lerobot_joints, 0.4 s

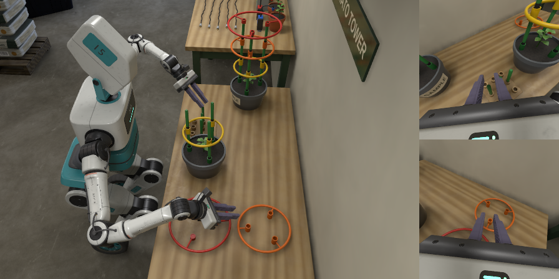R joints 23 67 -6 100 -98 60 -10, 586 -404 164, 73 32 -60, 38 -93 -3, 25. L joints 74 87 -68 137 -103 51 23, 453 232 168, 62 -39 -68, -53 -85 0, 30. Torso joints 116. Base. Camera 507 -1111 1333, -1 68 -73, 100 1 -1
{"right_j1.pos": 23.5, "right_j2.pos": 66.9, "right_j3.pos": -5.7, "right_j4.pos": 99.6, "right_j5.pos": -98.5, "right_j6.pos": 59.5, "right_j7.pos": -10.4, "right_grip.pos": 19, "left_j1.pos": 74.4, "left_j2.pos": 86.6, "left_j3.pos": -68.1, "left_j4.pos": 136.8, "left_j5.pos": -102.8, "left_j6.pos": 50.8, "left_j7.pos": 23.4, "left_grip.pos": 23, "t1.pos": 115.7, "forward.pos": 0.0, "left.pos": 0.0, "turn_left.pos": 0.0}

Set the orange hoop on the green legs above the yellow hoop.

{"right_j1.pos": 36.7, "right_j2.pos": 56.9, "right_j3.pos": -15.9, "right_j4.pos": 79.2, "right_j5.pos": -105.4, "right_j6.pos": 58.5, "right_j7.pos": -19.4, "right_grip.pos": 19, "left_j1.pos": 73.2, "left_j2.pos": 88.3, "left_j3.pos": -69.0, "left_j4.pos": 136.5, "left_j5.pos": -102.8, "left_j6.pos": 48.8, "left_j7.pos": 21.7, "left_grip.pos": 23, "t1.pos": 115.7, "forward.pos": -0.1, "left.pos": 0.0, "turn_left.pos": 0.0}
